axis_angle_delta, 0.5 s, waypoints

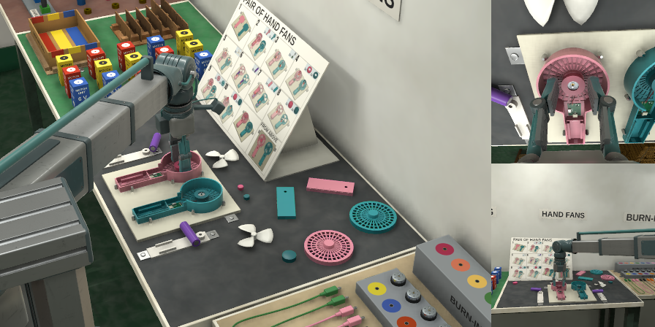R 586 -518 36, 0 0 -100, -100 -1 0, 39. Camera -844 -40 1084, 75 -33 -58, -41 -91 -1

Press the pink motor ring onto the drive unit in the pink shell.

position: 0.0 0.0 0.8; rotation: -0.64 -0.77 -0.06 0.1; gripper: 1.2
